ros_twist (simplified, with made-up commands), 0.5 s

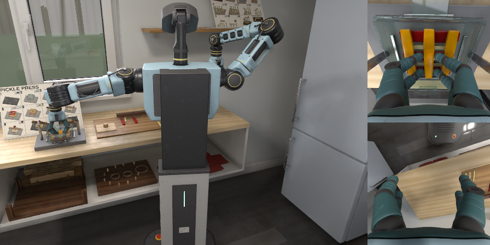R 348 -218 317, 0 0 -100, 0 100 0, 112, tips 19 -66 131, 19 66 131, -19 66 131, -19 -66 131. L 270 640 53, 0 0 -100, 29 -96 0, 20, tips 19 18 131, 19 -18 131, -19 -18 130, -19 18 131. Base. Camera -1078 95 656, 92 -9 -38, -9 -100 1

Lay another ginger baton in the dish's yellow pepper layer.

right_twist: {linear: {x: 0.000, y: 0.000, z: 0.000}, angular: {x: 0.00, y: 0.00, z: 0.00}}
right_gripper: {position: 0.112}
right_thumb: {thumb_x: 0.000, thumb_y: 0.000, thumb_z: 0.000}
right_index: {index_x: 0.000, index_y: 0.000, index_z: 0.000}
right_middle: {middle_x: 0.000, middle_y: 0.000, middle_z: 0.000}
right_ring: {ring_x: 0.000, ring_y: 0.000, ring_z: 0.000}
left_twist: {linear: {x: 0.000, y: 0.002, z: 0.066}, angular: {x: 0.00, y: 0.00, z: 0.00}}
left_gripper: {position: 0.026}
left_thumb: {thumb_x: 0.000, thumb_y: 0.014, thumb_z: 0.000}
left_index: {index_x: 0.000, index_y: -0.014, index_z: 0.000}
left_middle: {middle_x: 0.000, middle_y: -0.014, middle_z: 0.000}
left_ring: {ring_x: 0.000, ring_y: 0.016, ring_z: 0.000}
cmd_vel: {linear: {x: 0.000, y: 0.000}, angular: {z: 0.000}}
